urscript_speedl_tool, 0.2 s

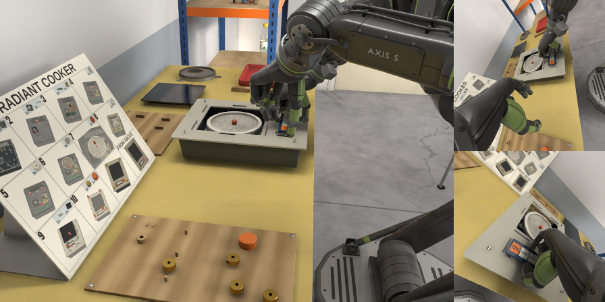R 149 433 952, 1 100 2, -98 0 19, 19, tips 17 23 107, 17 69 108, 6 45 63, -10 43 56, -22 42 51. L 98 309 691, -1 100 1, 36 1 -93, 59, tips 15 -10 124, 24 -84 125, 6 -84 125, -10 -40 66, -21 -39 60. Base. Camera 506, 0 47 88, 100 0 0

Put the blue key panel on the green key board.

speedl(in_tool([0.003, 0.003, 0.002, -0.02, 0.20, -0.04]), a=5) # right
rq_move(244) # right
set_thumb([0.000, 0.000, 0.000]) # right
set_index([0.000, 0.000, 0.000]) # right
set_middle([0.000, 0.000, 0.000]) # right
set_ring([0.000, 0.000, 0.000]) # right
set_little([0.000, 0.000, 0.000]) # right
speedl(in_tool([0.000, 0.002, 0.000, 0.00, 0.00, 0.00]), a=5) # left
rq_move(99) # left
set_thumb([0.000, 0.000, 0.000]) # left
set_index([0.000, 0.000, 0.000]) # left
set_middle([0.000, 0.000, 0.000]) # left
set_ring([0.000, 0.000, 0.000]) # left
set_little([0.000, 0.000, 0.000]) # left
set_base([0.000, 0.000, 0.00])
